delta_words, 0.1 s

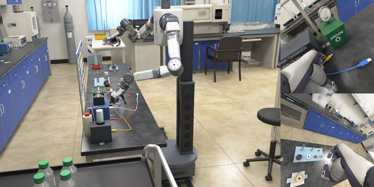R -233 391 2487, 0 100 0, -91 0 41, 12, tips 17 28 107, 18 66 108, 6 44 74, -10 40 66, -21 39 60. L -186 709 1902, 5 99 16, 98 -8 16, 67, tips 15 9 124, 15 -102 125, 6 -43 74, -10 -40 66, -21 -39 60. Base. Camera 725, -1 32 95, 100 3 0

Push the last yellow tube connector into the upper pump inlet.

R right 0t500500500i500500500m500500500r500500499l500500500 L right 18 away 3 tipaway 0 close 17t500488500i500513499m500500500r500500500l500500500 B500500500
